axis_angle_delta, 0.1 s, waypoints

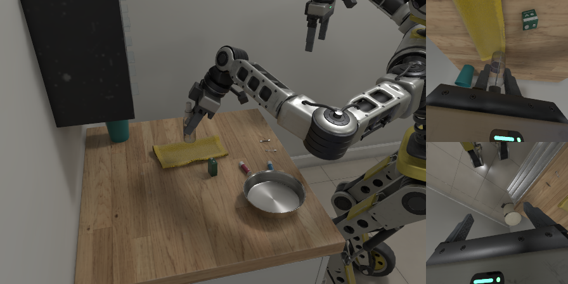R 341 16 1117, 0 0 -100, 0 100 0, 110. L 507 469 997, 43 26 -87, -52 85 1, 30. Camera 34 1122 1518, 42 -69 -58, -85 -53 1

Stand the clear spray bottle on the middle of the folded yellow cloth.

right position: 0.0 0.0 0.0
left position: 2.1 -3.0 -2.1; rotation: 0.00 0.00 -1.00 6.0; gripper: 2.5
